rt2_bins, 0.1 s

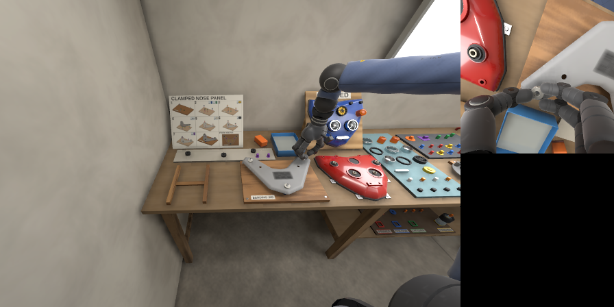R 672 -481 87, -1 0 -100, -17 99 0, 10, tips 0 -19 160, 15 14 160, -15 14 160. Base. Camera 139 -22 600, 76 -13 -64, -17 -99 0

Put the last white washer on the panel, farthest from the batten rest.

0 128 128 126 128 128 128 255 128 128 128 128 128 128 128 128 128 128 128 128
